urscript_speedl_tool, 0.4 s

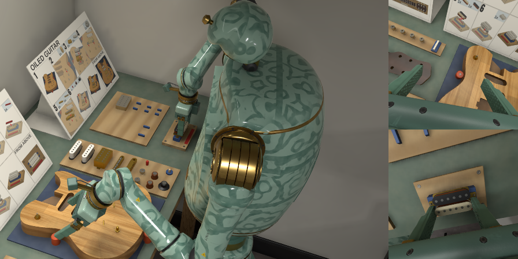R 108 1296 1563, 0 100 0, 31 0 95, 65. L -210 1185 1007, -65 76 7, 11 1 99, 110. Base. Camera 1341, 7 64 77, 99 -11 0

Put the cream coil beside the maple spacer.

speedl(in_tool([0.001, 0.002, 0.011, 0.00, 0.00, 0.00]), a=5) # right
rq_move(82) # right
speedl(in_tool([0.000, 0.000, 0.000, 0.00, 0.00, 0.00]), a=5) # left
rq_move(0) # left
set_base([0.000, 0.000, 0.000])
